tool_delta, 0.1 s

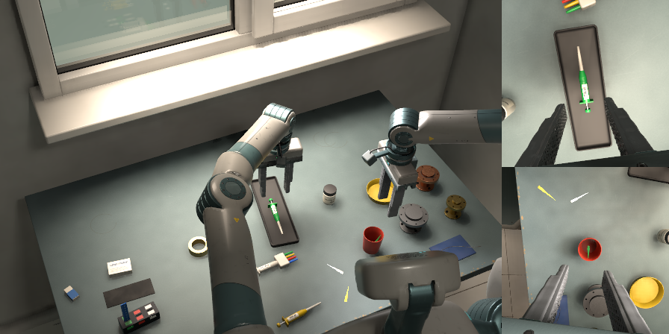R 349 1292 1125, 0 100 0, -26 0 97, 50. L 70 1385 1256, 0 100 1, -97 0 -23, 56. Camera 2231, 0 72 70, 100 0 0

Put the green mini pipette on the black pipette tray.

R500500500500500500500 L500500473500500500500
